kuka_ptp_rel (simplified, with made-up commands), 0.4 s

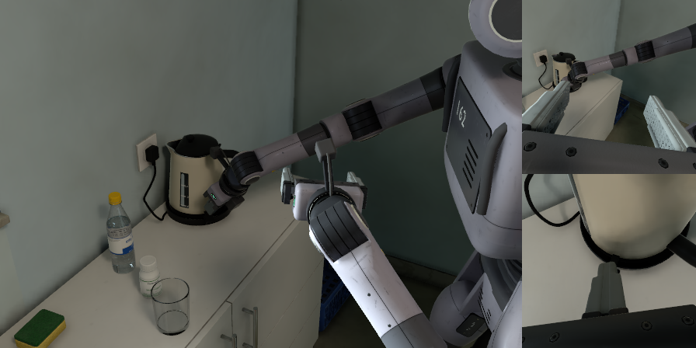R joints 52 22 -63 50 -161 63 76, 635 -326 67, 47 -38 -80, -62 -79 1, 0. L joints 30 36 -15 121 -77 68 -40, 391 88 411, 9 -97 -23, -99 -8 -8, 94. Torso joints 385. Camera 433 923 916, 5 -86 -51, -100 -7 1

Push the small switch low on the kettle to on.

R: PTP_REL {A1 -0.23, A2 -0.29, A3 -0.16, A4 -0.46, A5 -0.48, A6 -0.51, A7 0.47}
R: GRIP(0.2)
